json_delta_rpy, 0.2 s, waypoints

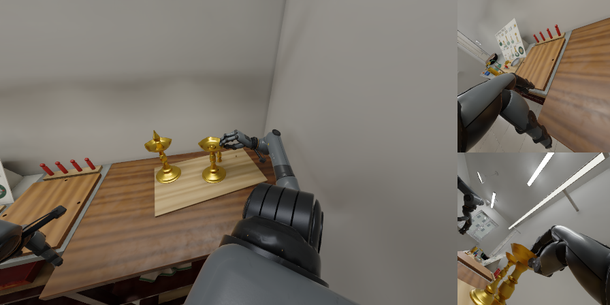R 361 -606 205, 83 43 -35, 27 23 93, 0, tips 17 42 122, 25 59 125, 6 57 125, -14 43 56. L 606 -19 159, 0 0 -100, -100 0 0, 96, tips 17 13 122, 29 -106 123, 6 -107 125, -18 -107 121. Base. Head -65 38. Camera 87 -79 621, 33 -72 -61, -91 -42 0

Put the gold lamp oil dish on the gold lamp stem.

{"right": {"position": {"x": -0.2, "y": 0.0, "z": 1.0}, "rotation": {"roll": 0.3, "pitch": -0.2, "yaw": 0.0}, "grip": 0.01, "thumb": {"thumb_x": 4.0, "thumb_y": 25.1, "thumb_z": -12.0}, "index": {"index_x": -2.0, "index_y": -21.5, "index_z": -10.6}, "middle": {"middle_x": 0.0, "middle_y": -20.7, "middle_z": -13.7}, "ring": {"ring_x": 0.2, "ring_y": -0.9, "ring_z": -0.1}}, "left": {"position": {"x": -0.2, "y": 0.4, "z": 0.5}}, "base": {"forward": 0.0, "left": -0.1, "turn_left": 0.0}}
